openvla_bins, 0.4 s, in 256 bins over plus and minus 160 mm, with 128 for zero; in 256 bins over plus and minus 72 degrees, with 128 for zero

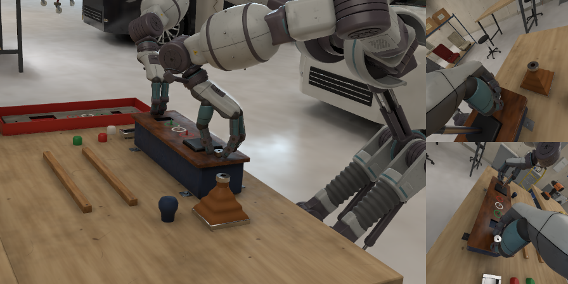R -170 -106 1851, -7 95 31, 28 32 -91, 19, tips 21 37 153, 30 76 154, 5 76 154. L 14 16 1511, -6 95 30, -98 -12 17, 18, tips 22 -38 152, 31 -78 154, 5 -76 154. Base. Camera 606, 6 -95 -31

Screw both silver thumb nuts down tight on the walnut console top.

128 128 128 131 83 113 66 128 122 128 128 134 128 128 136 128 129 128 128 131 82 114 67 128 135 128 128 121 128 128 121 128 128 128 128
